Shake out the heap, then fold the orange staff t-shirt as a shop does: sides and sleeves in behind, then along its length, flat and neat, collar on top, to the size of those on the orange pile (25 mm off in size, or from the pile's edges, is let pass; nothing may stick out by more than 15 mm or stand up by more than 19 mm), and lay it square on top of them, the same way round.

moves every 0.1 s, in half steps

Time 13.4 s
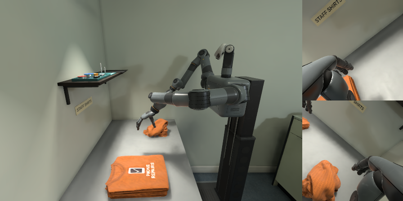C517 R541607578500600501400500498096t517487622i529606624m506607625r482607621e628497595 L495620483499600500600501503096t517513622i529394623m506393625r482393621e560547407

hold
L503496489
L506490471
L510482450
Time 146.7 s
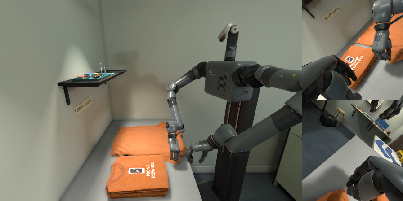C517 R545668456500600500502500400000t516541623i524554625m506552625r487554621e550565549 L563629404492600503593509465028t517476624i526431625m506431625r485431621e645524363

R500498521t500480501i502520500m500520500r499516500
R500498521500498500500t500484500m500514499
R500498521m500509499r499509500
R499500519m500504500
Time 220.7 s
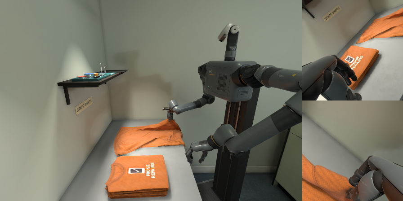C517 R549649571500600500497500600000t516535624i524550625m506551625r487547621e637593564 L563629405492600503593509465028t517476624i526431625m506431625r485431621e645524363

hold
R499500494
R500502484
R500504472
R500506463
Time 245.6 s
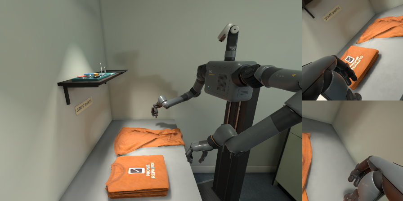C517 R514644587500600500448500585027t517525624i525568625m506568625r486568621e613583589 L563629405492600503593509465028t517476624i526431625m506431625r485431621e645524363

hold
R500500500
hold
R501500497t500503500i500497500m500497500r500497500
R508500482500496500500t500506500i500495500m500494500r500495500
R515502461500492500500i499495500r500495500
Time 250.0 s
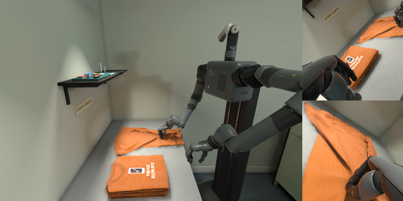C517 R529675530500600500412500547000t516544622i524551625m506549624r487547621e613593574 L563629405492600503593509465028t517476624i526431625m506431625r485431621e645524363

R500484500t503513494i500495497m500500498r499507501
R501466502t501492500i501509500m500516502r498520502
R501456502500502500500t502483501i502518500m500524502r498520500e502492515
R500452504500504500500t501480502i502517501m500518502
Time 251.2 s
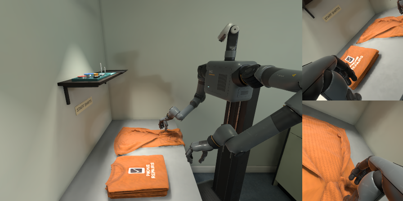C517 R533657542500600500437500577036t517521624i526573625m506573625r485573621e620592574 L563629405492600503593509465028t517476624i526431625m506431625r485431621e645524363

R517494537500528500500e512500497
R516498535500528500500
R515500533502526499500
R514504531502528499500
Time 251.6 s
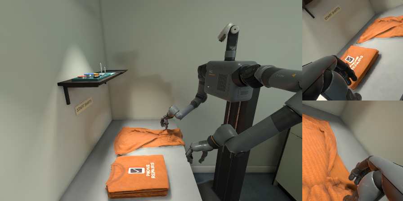C517 R536657550500600500454500589036t517521624i526573625m506573625r485573621e624592573 L563629405492600503593509465028t517476624i526431625m506431625r485431621e645524363

R514508531500528500500
R514510529500526500500
R513510527500524500500
R512512525500522500500
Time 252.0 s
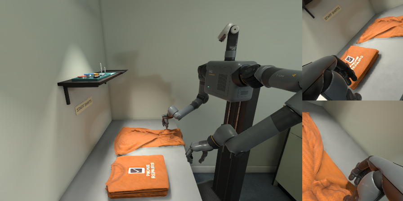C517 R539659556500600500472500596036t517521624i526573625m506573625r485573621e626593570 L563629405492600503593509465028t517476624i526431625m506431625r485431621e645524363

R511510519502518499500
R507508512502512499500
R503504505500506500500
R501502502
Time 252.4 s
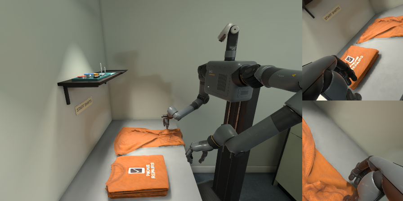C517 R541660558500600500480500598036t517521624i526573625m506573625r485573621e626594568 L563629405492600503593509465028t517476624i526431625m506431625r485431621e645524363

hold
hold
R498508501
R498518501e492500502
R500526500e491500501
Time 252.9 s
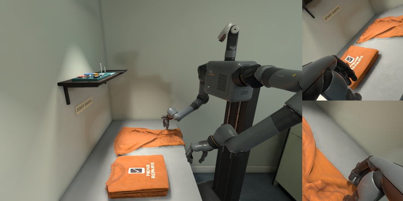C517 R540663558500600500480500598036t517521624i526573625m506573625r485573621e626594568 L563629405492600503593509465028t517476624i526431625m506431625r485431621e645524363

R500532500e492502498
R499532498
R500528500
R500522500
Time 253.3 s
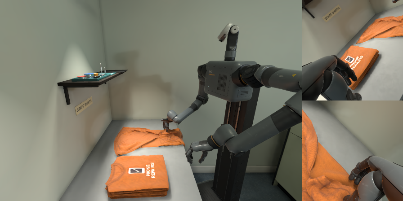C517 R540670559500600500480500598036t517521624i526573625m506573625r485573621e624595568 L563629405492600503593509465028t517476624i526431625m506431625r485431621e645524363

R500516500
hold
R500502500500502500500
hold
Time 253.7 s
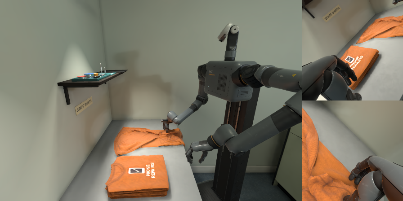C517 R540671558500600500480500598036t517521624i526573625m506573625r485573621e624595567 L563629405491600503593509465028t517476624i526431625m506431625r485431621e645524363

hold
Rt500505500i500497500m500497500r500498500
Rt500507500i500495500m500495500r500495500
Rt500507500m500495500
Rt500506500i500495500m500495500r500496500
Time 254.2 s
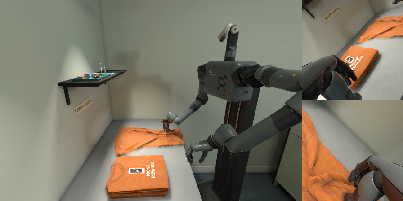C517 R540671558500600500481500598026t517526624i526569625m506569625r485569621e624595567 L563629405492600503593509465028t517476624i526431625m506431625r485431621e645524363

Rt500505500i500495500m500495500r500496500
Rt500505500i500495500m500495500r500496500
Rt500505500i500495500m500495500r500496500
Rt500505500i500495500m500495500r500496500
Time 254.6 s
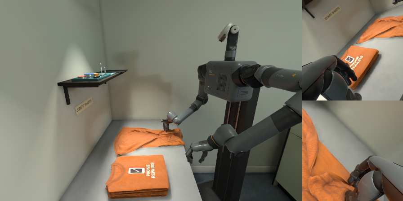C517 R540671558500600500480500598015t517532624i525563625m506563625r486564621e624595567 L563629405492600503593509465028t517476624i526431625m506431625r485431621e645524363

Rt500506500i500495500m500495500r500496500
Rt500506500i499495500m500495500r500496500
Rt500506500i499494500m500495500r500496500
Rt500506500i499494500m500494500r500496500
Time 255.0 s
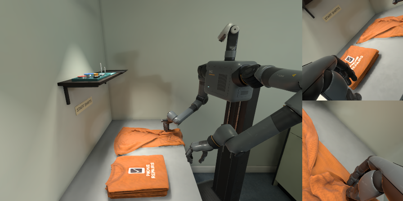C517 R540671558500600500480500598002t517539624i524557625m506557625r486560621e624595567 L563629405492600503593509465028t517476624i526431625m506431625r485431621e645524363

Rt500506500i499494500m500494500r500495500
Rt500507499i499493499m500494499r500495500
Ri499492498m500493499r500495500
Rt501511497m500496498r501493500
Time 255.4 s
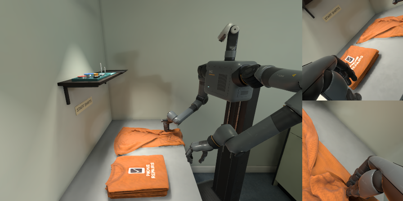C517 R540671558500600500480500598000t516539625i524554626m506553626r487554621e624595567 L563629405492600503593509465028t517476624i526431625m506431625r485431621e645524363

Rt502522492i499487495m500494496r501494500
Rt504532487i498482493m500491495
Rt504534485i498480491
Rr500499500
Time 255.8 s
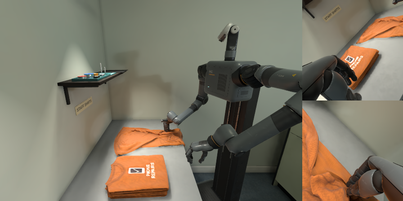C517 R540671558500600500480500598000t516541625i524554626m506553626r487548621e624595567 L563629405492600503593509465028t517476624i526431625m506431625r485431621e645524363

Rm500490494
hold
hold
R500490500m500489495
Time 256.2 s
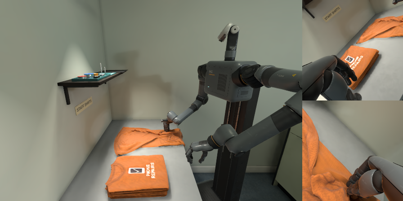C517 R540671558500600500480500598000t516542625i524555626m506554625r487548621e624595567 L563629405492600503593509465028t517476624i526431625m506431625r485431621e645524363

R501480497
R502472492500498500500
R504470486
R503472482
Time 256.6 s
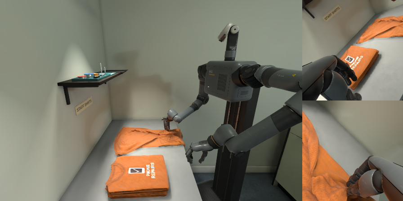C517 R541665556500600500480500598000t516542625i524555626m506554626r487548621e625595567 L563629405492600503593509465028t517476624i526431625m506431625r485431621e645524363

R506474478
R505476472
R506480466
R505486465e497504490
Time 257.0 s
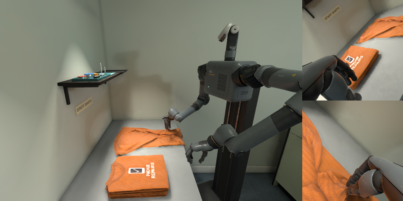C517 R542660550500600500480500598000t516542625i524555626m506554626r487548621e626595565 L563629405492600503593509465028t517476624i526431625m506431625r485431621e645524363

R505492465e495504491
R506500466
R506504466
R505508469
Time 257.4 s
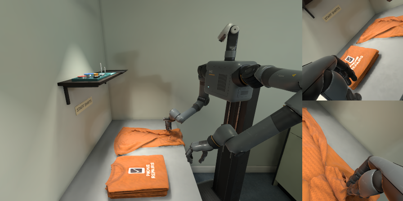C517 R543660542500600500480500598000t516542625i524555626m506554626r487548621e625596562 L563629405492600503593509465028t517476624i526431625m506431625r485431621e645524363

R505510472
R503512477
R503510485
R502506492
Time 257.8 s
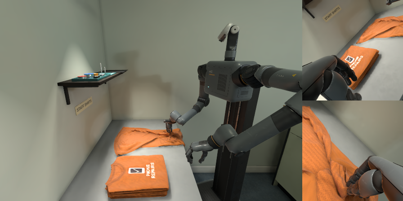C517 R544663538500600500480500598000t516542625i524555626m506554626r487548621e624597559 L563629404492600503593509465028t517476624i526431625m506431625r485431621e645524363

R501500497498500501500
hold
hold
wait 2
R501502495500498500500
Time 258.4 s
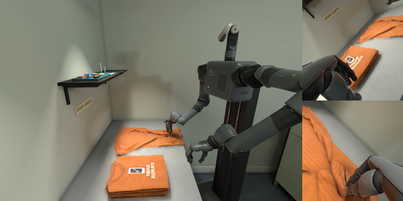C517 R544662538500600500480500598000t516542625i524555626m506554626r487548621e624597559 L563629405492600503593509465028t517476624i526431625m506431625r485431621e645524363

R502504487
R503504482500496500500
R504506479500494500500
R504508479502492499500
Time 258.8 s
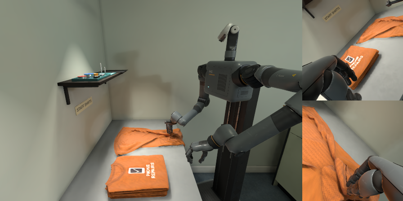C517 R544664534500600500476500597000t516542625i524555626m506554626r487548621e624597558 L563629405492600503593509465028t517476624i526431625m506431625r485431621e645524363

R504510479502492499500
R504512479500492500500
R505512481498492501500
R504514484500492500500
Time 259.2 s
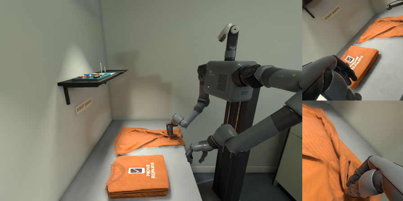C517 R545666530500600500470500596000t516542625i524555626m506554626r487548621e624598556 L563629405492600503593509465028t517476624i526431625m506431625r485431621e645524363

R504514486500494500500
R501510490500496500500
R500508493500496500500e493500504
hold
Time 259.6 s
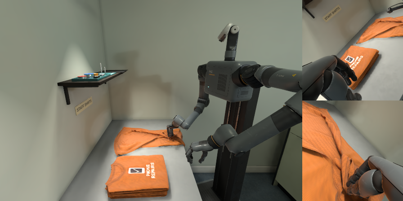C517 R546668527500600500467500594000t516542625i524555626m506554626r487548621e623598556 L563629405491600503593509465028t517476624i526431625m506431625r485431621e645524363

hold
hold
hold
hold
R495502503
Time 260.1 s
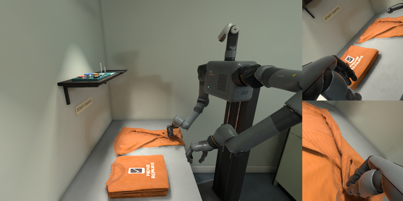C517 R546669527500600500466500594000t516542625i524555626m506554626r487548621e622598557 L563629405492600503593509465028t517476624i526431625m506431625r485431621e645524363

R490502503
R485504502497500499500
R483506503
R487510501
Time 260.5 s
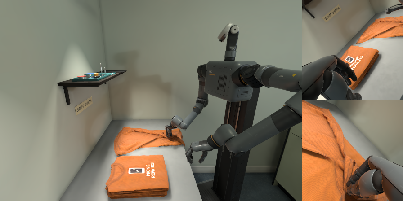C517 R543670528500600499467501594000t516542625i524555626m506554626r487548621e621598556 L563629405492600503593509465028t517476624i526431625m506431625r485431621e645524363

R490512499
R493510500
R497508502
R498506501
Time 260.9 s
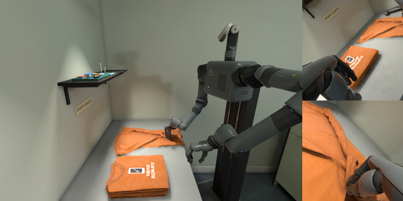C517 R541672528500600499466501594000t516542625i524555626m506554626r487548621e619598555 L563629405492600503593509465028t517476624i526431625m506431625r485431621e645524363

hold
R500500500
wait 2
Rt504524490i499485494m500493496r500503500
Rt502505497i500499498m500503498r499510501
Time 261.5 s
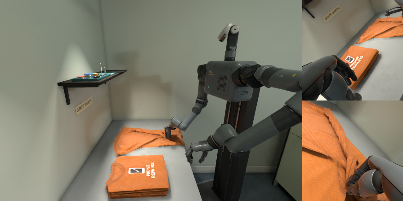C517 R541672528500600499467501594000t516542625i524555626m506554625r487549621e619598555 L563629405492600503593509465028t517476624i526431625m506431625r485431621e645524363

Rt501489499i501508499m500512499r499514501
Rt501487499i501512499m500513500r499516500
Rt501482499i501513499m500512500
Rt500489500i501507500m500505500r499507499
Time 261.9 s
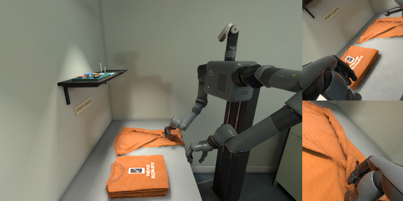C517 R541672528500600499467501594023t517528623i525567625m506568625r486565621e619598555 L563629405492600503593509465028t517476624i526431625m506431625r485431621e645524363

Rt500495500i500502500m500501500
Ri500499500m500499500r500501500
Rt500501500
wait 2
R500494484e485500502
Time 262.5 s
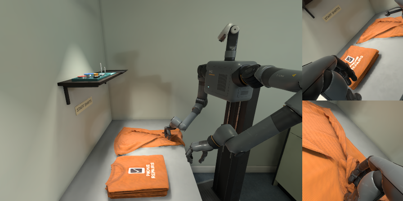C517 R541672528500600499467501594025t517526623i525567625m506567624r486567621e619598555 L563629405492600503593509465028t517476624i526431625m506431625r485431621e645524363

R500484468503500501500e475500501
R496462465e480500498
R495442475
R486444496500496500500
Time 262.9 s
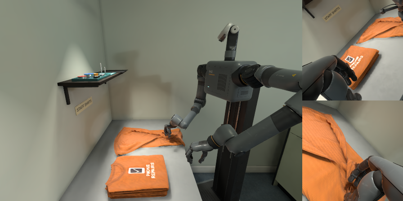C517 R540663521500600500466500594025t517526623i525567625m506567624r486567621e615598555 L563629404492600503593509465028t517476624i526431625m506431625r485431621e645524363

R480456521500492500500e503498512
R473464546500492500500
R468470565500492500500
R464474578500492500500
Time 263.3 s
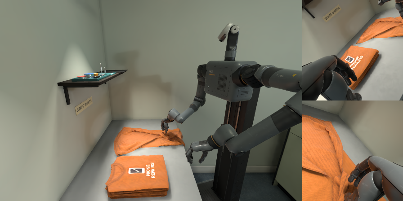C517 R534655533500600500460500592025t517526623i525567625m506567624r486567621e616597561 L563629405492600503593509465028t517476624i526431625m506431625r485431621e645524363

R466478582500492500500
R468482581500492500500
R472484579500492500500e499482549
R476486574500494500500e499480547
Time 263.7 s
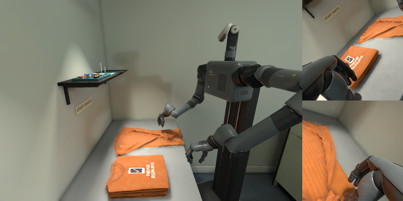C517 R527651550500600500455500589025t517526623i525567625m506567624r486567621e616594571 L563629405492600503593509465028t517476624i526431625m506431625r485431621e645524363

R478486570501494502500e502482540
R478488570501494502500e503482537
R481490571500494500500e502480536
R482490573500496500500e504480535
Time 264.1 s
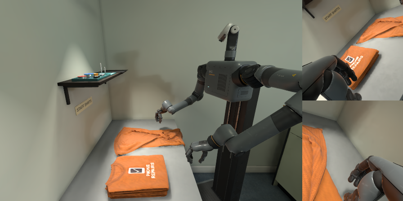C517 R523649566500600500451500587025t517526623i525567625m506567624r486567621e616590580 L563629405492600503593509465028t517476624i526431625m506431625r485431621e645524363

R483492575501496502500e505480532
R484494569501496502500e504480530
R489496562500496500500
R493498548500496500500
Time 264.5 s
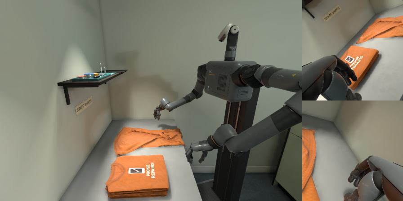C517 R520648580500600500448500586025t517526623i525567625m506567624r486567621e617585586 L563629405492600503593509465028t517476624i526431625m506431625r485431621e645524363

R494498534
R497498518
hold
hold
hold
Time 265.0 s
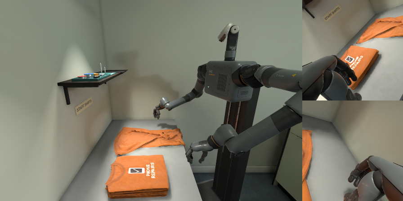C517 R519647583500600500448500585025t517526623i525567625m506567624r486567621e618584588 L563629405492600503593509465028t517476624i526431625m506431625r485431621e645524363

R504502484500504500500t500497500i500503500m500503500r500503500
R509504467500512500500
R513508451502518499500
R515512438500522500500
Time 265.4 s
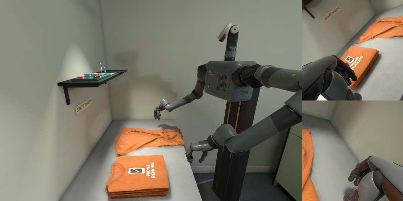C517 R521649577500600500455500589030t517524623i526570625m506570625r485570621e617587583 L563629405491600503593509465028t517476624i526431625m506431625r485431621e645524363

R516518435500524500500e486526455
R513520439499524498500e481524455
R514524444499524498500e482524453
R512528445500524500500
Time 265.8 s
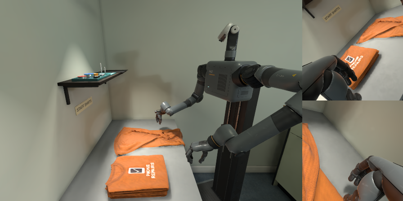C517 R524653564500600500472500596031t517523623i526570625m506570625r485570621e614593573 L563629404491600503593509465028t517476624i526431625m506431625r485431621e645524363

R511528443500524500500
R510530446500524500500
R509538451499524498500
R507544457499522498500
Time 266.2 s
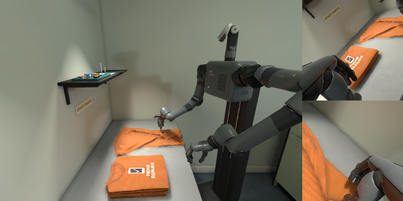C517 R526660552500600500490500600031t517523623i526570625m506570625r485570621e610597561 L563629404491600503593509465028t517476624i526431625m506431625r485431621e645524363

R504548475500514500500
R502548492500506500500
R500540500
R501530502
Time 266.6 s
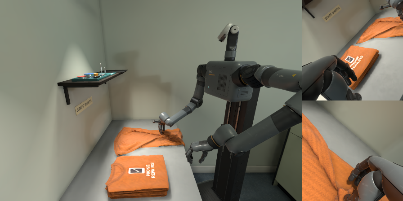C517 R527670548500600500497500600031t517523623i526570625m506570625r485570621e607598556 L563629405492600503593509465028t517476624i526431625m506431625r485431621e645524363

R500516500
hold
hold
hold
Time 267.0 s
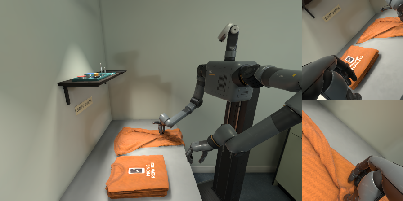C517 R527672548500600500497500600031t517523623i526570625m506570625r485570621e607598555 L563629404492600503593509465028t517476624i526431625m506431625r485431621e645524363

Rt500503500i500497500m500497500r500497500
Rt500505500i500495500m500495500r500495500
Rm500495500
Rt500504500i500495500m500495500r500495500
Rt500503500i500495500m500495500r500495500
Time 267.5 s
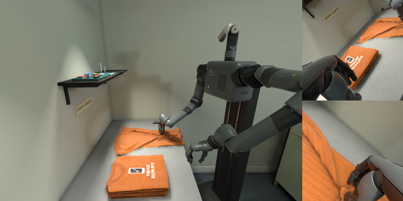C517 R527672548500600500497500600021t517528623i525565625m506565625r486565621e607598555 L563629405492600503593509465028t517476624i526431625m506431625r485431621e645524363

Rt500503500i500495500m500495500r500495500
Rt500503500i500495500m500495500r500495500
Rt500504500i500495500m500495500r500495500
Rt500504500i500495500m500495500r500495500
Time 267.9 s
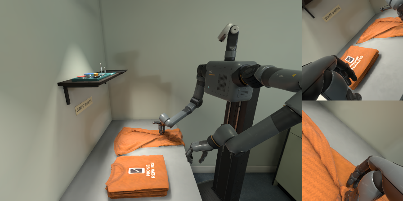C517 R527672548500600500497500600011t517531623i525559625m506559625r486559621e607598555 L563629405492600503593509465028t517476624i526431625m506431625r485431621e645524363

Rt500504500i499495500m500495500r500495500
Rt500504500i499494500m500495500r500495500
Rt500504500i499494500m500495500r500495500
Rt500504500i499494499m500494500r500495500
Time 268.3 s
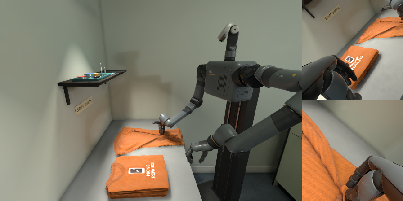C517 R527672548500600500497500600000t517536624i524553625m506553625r487553621e607598555 L563629405492600503593509465028t517476624i526431625m506431625r485431621e645524363

Rt500505500i500495499m500494500r500495500
Rt500506500
Rt500507500
Rt500504499m500498499
